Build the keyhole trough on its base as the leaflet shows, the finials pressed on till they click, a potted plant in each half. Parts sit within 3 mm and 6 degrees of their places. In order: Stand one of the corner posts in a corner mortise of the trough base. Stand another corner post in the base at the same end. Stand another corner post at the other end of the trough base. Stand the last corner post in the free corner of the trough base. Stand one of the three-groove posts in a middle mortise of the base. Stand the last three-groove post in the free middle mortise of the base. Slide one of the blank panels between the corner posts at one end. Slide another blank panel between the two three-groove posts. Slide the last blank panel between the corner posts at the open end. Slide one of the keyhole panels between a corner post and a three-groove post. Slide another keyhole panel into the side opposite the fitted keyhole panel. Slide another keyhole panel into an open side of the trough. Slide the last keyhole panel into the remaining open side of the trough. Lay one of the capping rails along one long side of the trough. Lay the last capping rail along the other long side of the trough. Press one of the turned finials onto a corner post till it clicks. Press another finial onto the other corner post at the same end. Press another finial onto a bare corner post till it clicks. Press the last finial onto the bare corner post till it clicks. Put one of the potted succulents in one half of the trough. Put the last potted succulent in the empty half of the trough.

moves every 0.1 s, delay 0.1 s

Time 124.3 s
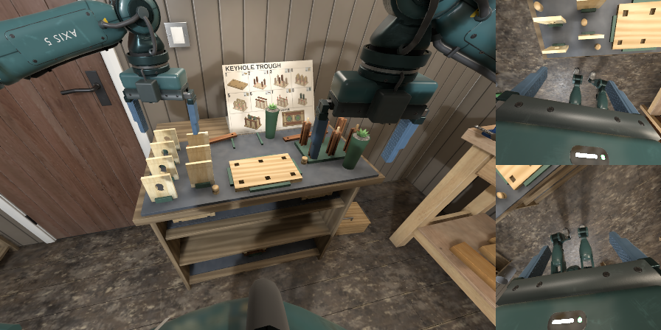C541 R544552315500600501600500493110e607529289 L457560348500600500600500493110e401522300 E504541

hold
R500497500 L500497500
R500490500e500491500 L500490500e500491500
R500482500e500482500 L500482500e500482500
R500477500e500477500 L500476500e500477500
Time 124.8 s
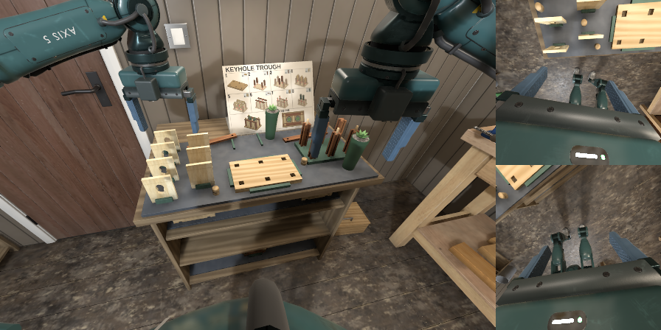C541 R544552315500600500600500493110e607530289 L457559348501600500600499493110e402523300 E504541

R500475500e499476500 L500475500e500477500
R500476500e499477500 L500477500e500478500
R500481500e500480500 L500481500e500480500
R500490500e501487500 L500490500e499486500
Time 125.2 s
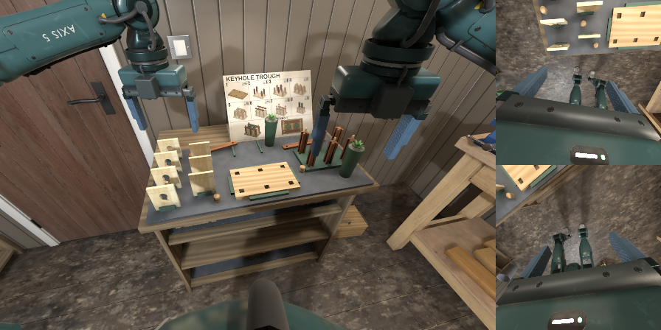C541 R544551315500600501600500493110e606529289 L457559348501600501600499493110e402523300 E504541

hold
hold
R500500500 L500500500
hold
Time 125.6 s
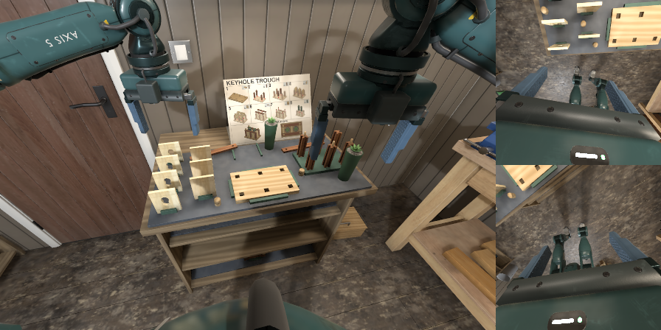C541 R544553315500600500600500493110e607529289 L457561348500600500600500493110e401522300 E504541

hold
B503498502
B510494507
B521489513
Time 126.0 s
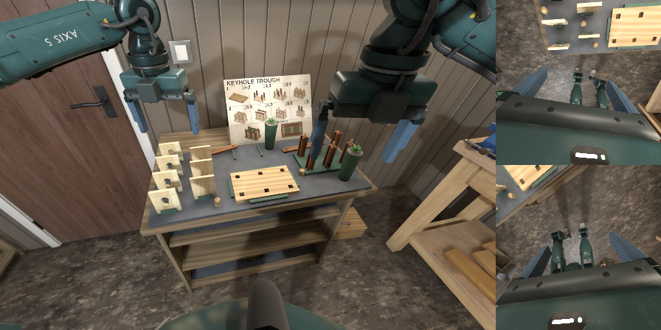C541 R544552315500600501600500493110e607529289 L457560349501600501600499493110e402522300 E504541

B532483519
B541478525
B548474530
B553472533
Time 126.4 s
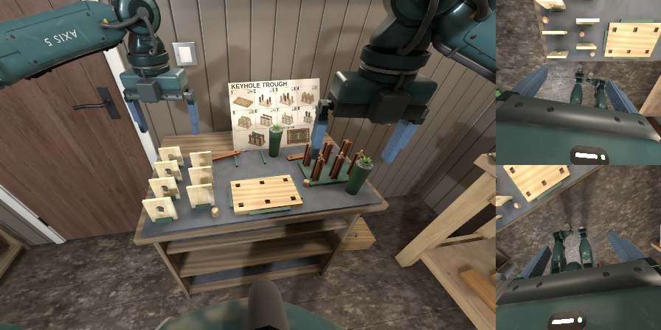C541 R544552315500600501600500493110e606529285 L457560348501600501600499493110e401522299 E504541

B557471535
B558470536
B557470536
B553472534
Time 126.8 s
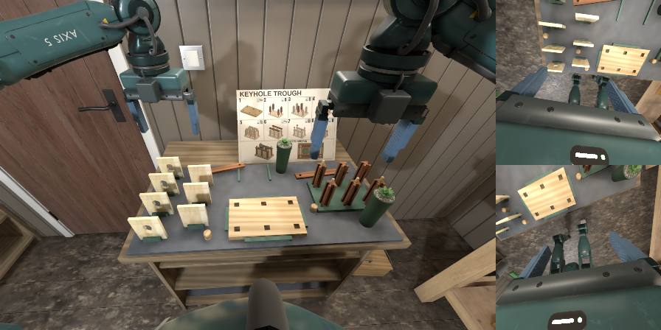C541 R544553315500600500600500493110e606529284 L457560348501600500600499493110e400522298 E504541

B549475530
B542479526
B533483521
B523487515
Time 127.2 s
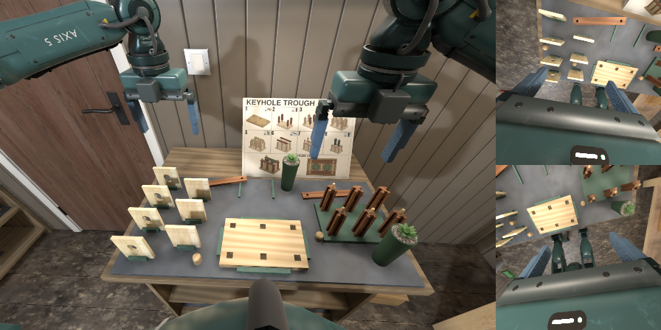C542 R544553315500600500600500493110e606529286 L457560348500600500600500493110e401522298 E504541

B512493508
hold
hold
B500500500
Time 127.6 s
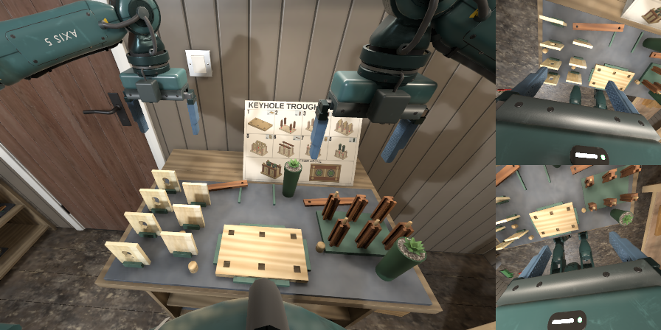C541 R544553315500600500600500493110e607529289 L457560348500600500600500493110e401522300 E504541

E493507
E484516
E482519
hold
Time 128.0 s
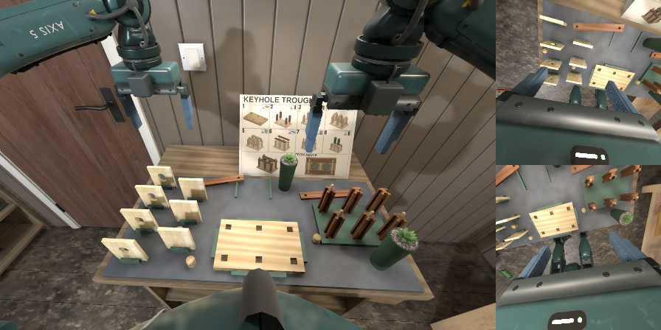C544 R540552317500600500600500497110e604529293 L453559347500600500600500497110e399521296 E502543

hold
hold
hold
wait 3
R511510502500508500460e513498490 L488500497
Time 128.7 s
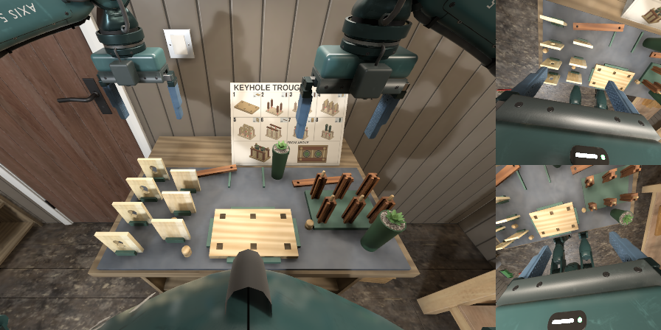C546 R538551319500600501600500500110e602528297 L449559346500600501600500500110e397521294 E500545

R523520504500517500460e524495480 L474499493
R530526504500524500460e529492473 L464498490
R532527504500529500460e527496473 L462498490499500500500
R531527505500531500460e523505477 L466503492
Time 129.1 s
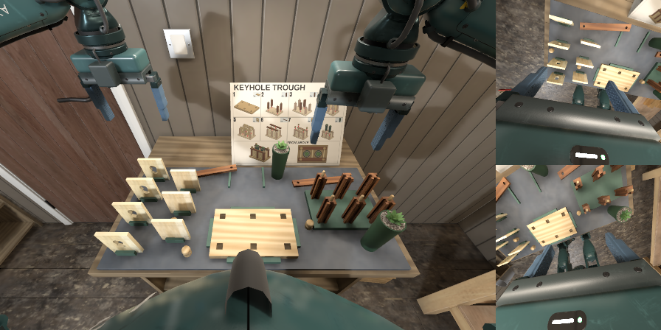C546 R546558320500600500598500478092e611526290 L440558344501600501600499500110e390522288 E500545

R529526505500532500460e520511480 L474509494
R528525504500531500468e517510481 L486513496
R527524504500531500500 L494514498
R525525504500531500500 L499509499
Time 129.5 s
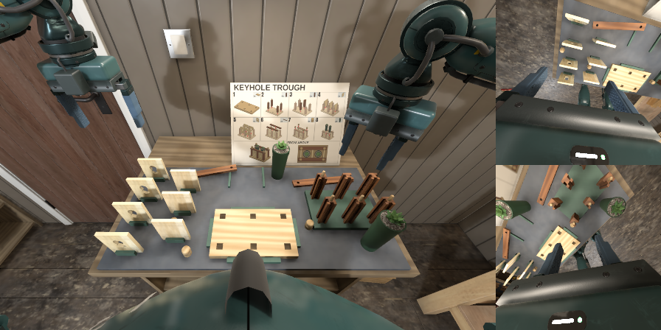C546 R558570322500600500577501436056e620529280 L428561341501600500600499500110e384524282 E500545

R524528504500532500500 L500503500
R521532503500532500500
R518535502500531500500
R513537502500528499500
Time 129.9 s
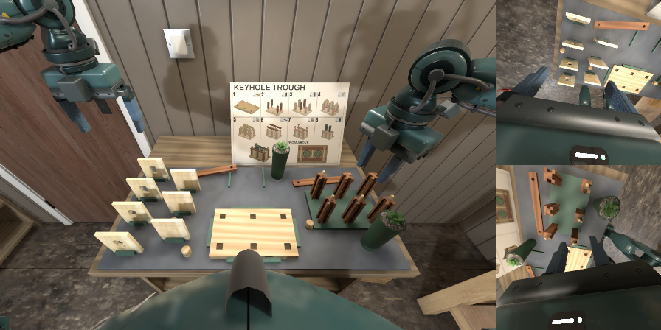C546 R569582324499600500539501408042e625534274 L428564341500600500600500500110e383525282 E500545

R509535502500523499500
R504529501500516500500
R501520500501509500500
R500511500501504500500
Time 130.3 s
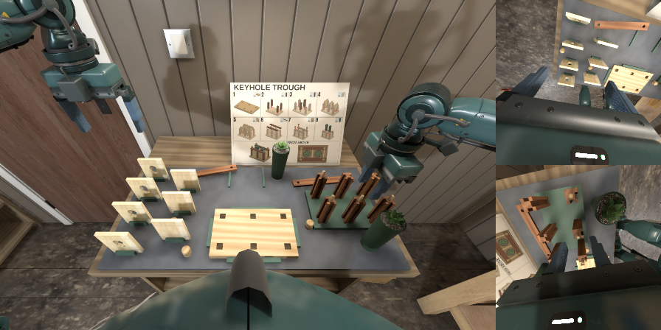C546 R573596325499600500505500400042e626539271 L428564341500600500600500500110e384525282 E500545

R500503500
hold
hold
R500500500
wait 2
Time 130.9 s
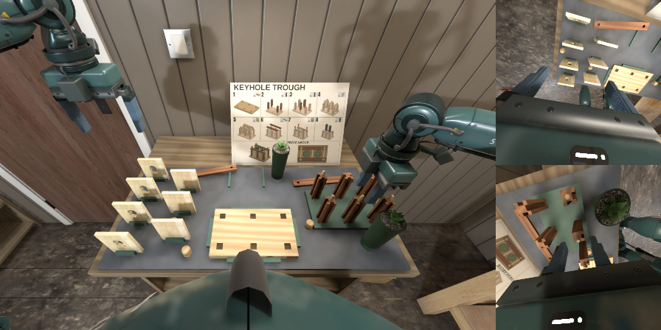C546 R573599325499600501501501400042e626540271 L428564341500600500600500500110e384525282 E500545

R500510500500501500500
R501521499
R501526499
R500526500
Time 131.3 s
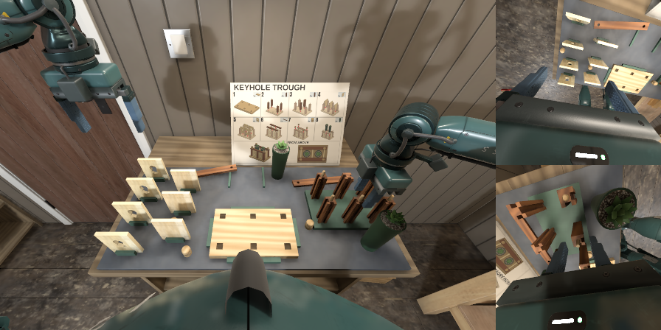C546 R573605325499600501500501400042e626541271 L428564341500600500600500500110e384525282 E500545

R499521500
R500515500
R500508500
R500504500
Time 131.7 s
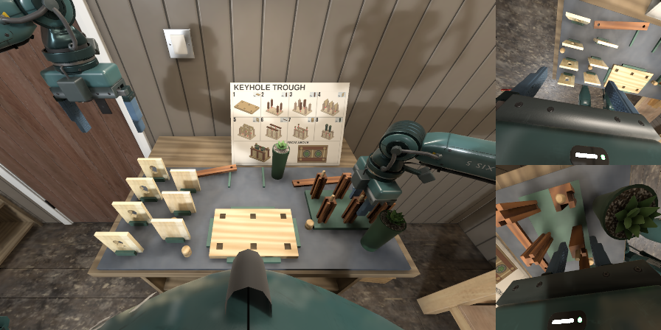C546 R573613325499600501500501400042e626544272 L428564341500600500600500500110e384525282 E500545

hold
hold
R500499500500500500460
R500499500500500500460
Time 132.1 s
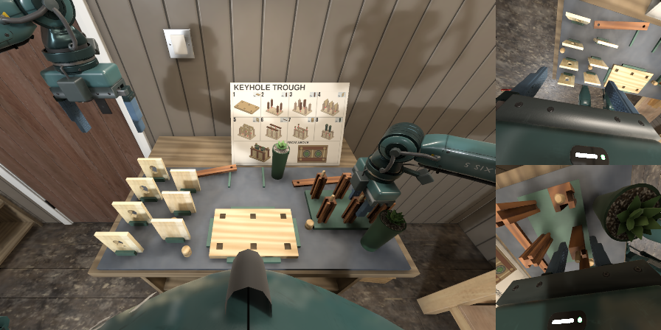C546 R573614325499600501500501400042e625545272 L428564341500600500600500500110e384525282 E500545

R500500500500500500462
hold
hold
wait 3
R500489500
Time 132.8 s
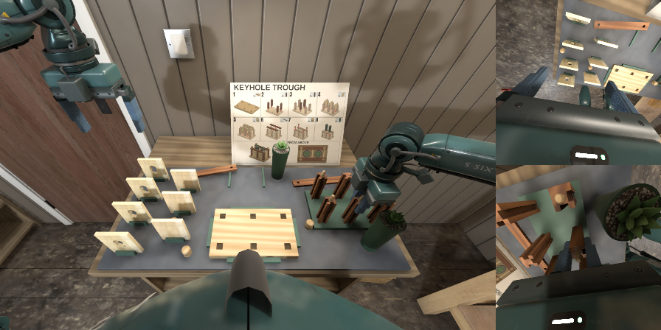C546 R573614325499600501500501400023e625545272 L428564341500600500600500500110e384525282 E500545

R500476500
R500463501
R500455500
R499450500500503500500
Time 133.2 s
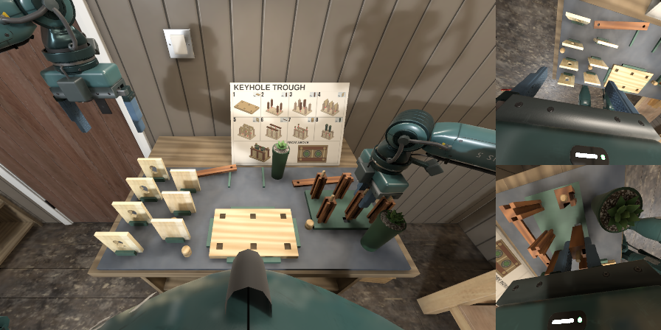C546 R573604325499600501500501400023e626542271 L428564341500600500600500500110e384525282 E500545

R498450499499507500500
R491453496499515500500e496483506
R481460492500522500500e494482509
R470475487500527500500
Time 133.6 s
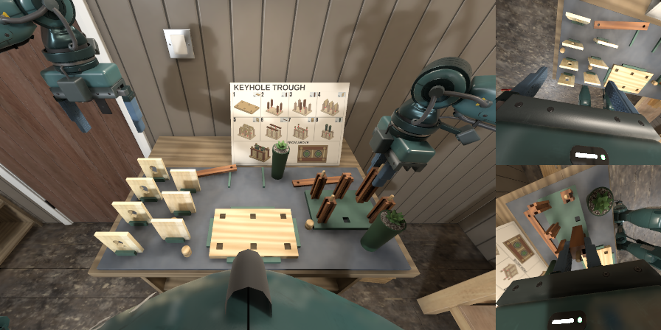C546 R571583324499600501488501401023e626536272 L428564341500600500600500500110e383525282 E500545

R461490484500530500500
R458502483499532500500
R459508483499532500500
R461511483500533500500
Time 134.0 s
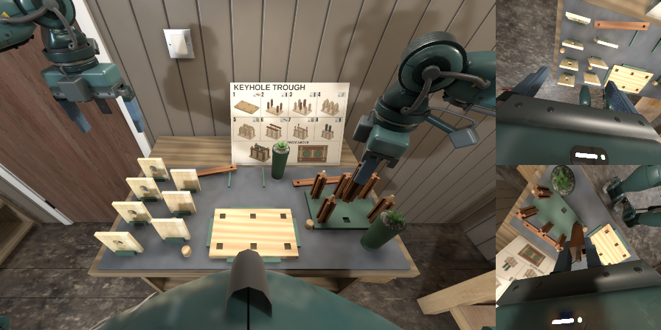C546 R556577317500600501448501415023e621532279 L428564341500600500600500500110e384525282 E500545

R461512483500533501500
R461515483500533501500
R462520484500532500500e474501525
R467529486500532500500e476505522
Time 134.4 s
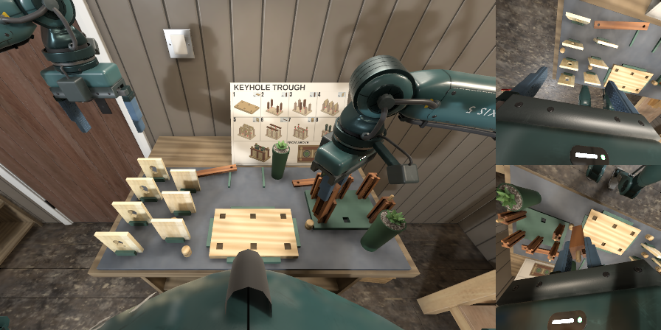C546 R539582310500600501414500449023e612532290 L428563341500600500600500500110e384525282 E500545

R473536489500530501500
R482541492500526501500
R491539496500519500500
R497531499501511500500
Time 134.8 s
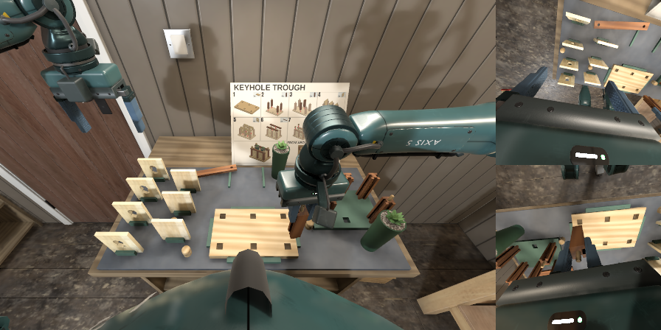C546 R527597305500600500400500490023e602537298 L428564341500600500600500500110e384525282 E500545

R499521500
R500511500
hold
hold
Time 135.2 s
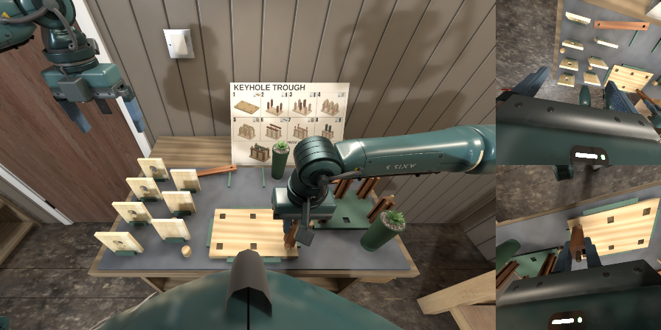C546 R526607305500600501400500500023e601543299 L428564341500600500600500500110e384525282 E500545

hold
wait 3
R501501500499500500500
R501503500499500501500
R501505500
